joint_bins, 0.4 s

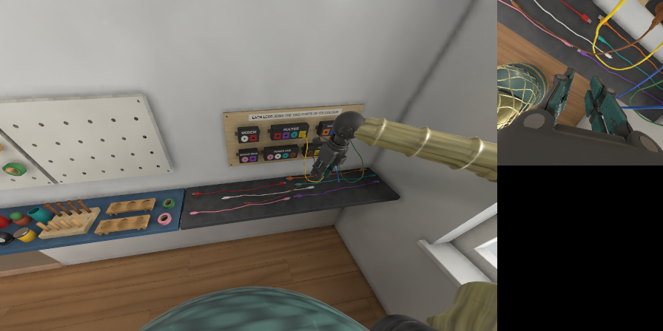R joints 118 76 68 126 -87 -83 30, 597 -373 966, 14 3 -99, 32 -95 1, 30. Torso joints 576. Base. Camera 134 -12 1434, 76 -10 -65, -13 -99 0

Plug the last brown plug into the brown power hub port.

115 108 123 135 126 143 96 68 126 128 128 128
